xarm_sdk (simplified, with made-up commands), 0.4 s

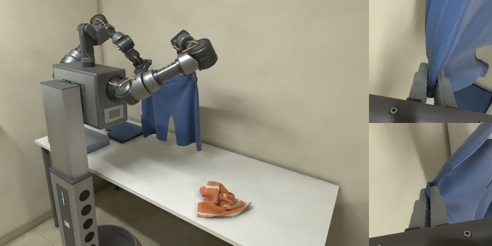R 527 -316 542, 63 13 -76, -77 -3 -64, 3. L 515 21 491, 64 -9 -76, -77 -2 -64, 11. Base. Camera -748 -1157 850, 76 54 -36, 59 -81 4
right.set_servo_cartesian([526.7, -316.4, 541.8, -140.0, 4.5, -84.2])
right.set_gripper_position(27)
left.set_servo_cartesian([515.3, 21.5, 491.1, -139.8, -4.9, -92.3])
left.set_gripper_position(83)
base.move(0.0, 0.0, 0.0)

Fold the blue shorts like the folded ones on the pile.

right.set_servo_cartesian([526.1, -317.2, 542.0, -140.0, 4.7, -84.2])
right.set_gripper_position(0)
left.set_servo_cartesian([514.9, 23.0, 491.6, -139.8, -4.7, -92.3])
left.set_gripper_position(44)
base.move(-0.1, 0.0, 0.0)
